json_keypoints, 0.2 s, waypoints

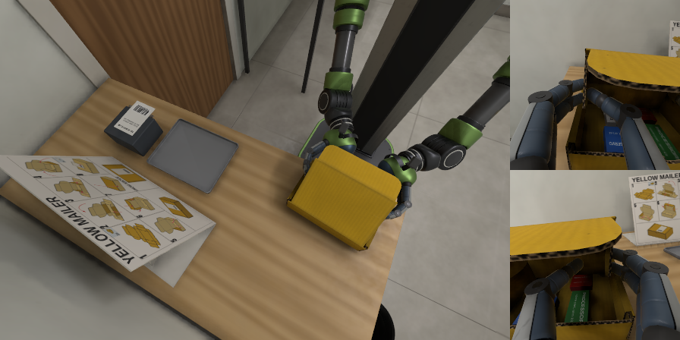R 514 -66 96, 100 -4 -7, -4 -100 0, 36, tips 0 -26 145, 12 29 147, -12 27 147. L 521 94 97, 100 -3 -7, -3 -100 0, 0, tips 0 -5 141, 12 -20 146, -12 -20 146. Base. Camera 789 -57 670, -32 -25 -91, -53 84 -5
{"right": {"points": [394.3, -61.5, 104.4, 514.9, -37.9, 96.0, 512.8, -94.2, 95.9], "thumb": [0.0, -25.7, 145.3], "index": [11.5, 28.7, 147.0], "middle": [-11.5, 26.7, 146.8]}, "left": {"points": [400.9, 98.1, 104.6, 520.3, 84.4, 96.6, 520.9, 104.4, 96.7], "thumb": [0.0, -4.8, 141.3], "index": [11.5, -20.3, 146.2], "middle": [-11.5, -19.7, 146.1]}, "base": [0.0, 0.0, 0.000]}

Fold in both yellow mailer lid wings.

{"right": {"points": [391.9, -61.1, 104.7, 512.4, -38.9, 96.1, 510.6, -91.3, 96.3], "thumb": [0.0, -25.8, 145.3], "index": [11.5, 22.1, 146.0], "middle": [-11.5, 25.7, 146.5]}, "left": {"points": [400.6, 98.3, 104.4, 519.9, 84.4, 96.3, 520.6, 104.4, 96.4], "thumb": [0.0, -14.3, 135.6], "index": [11.5, -11.0, 143.1], "middle": [-11.5, -10.1, 143.1]}, "base": [0.0, -0.1, 0.000]}
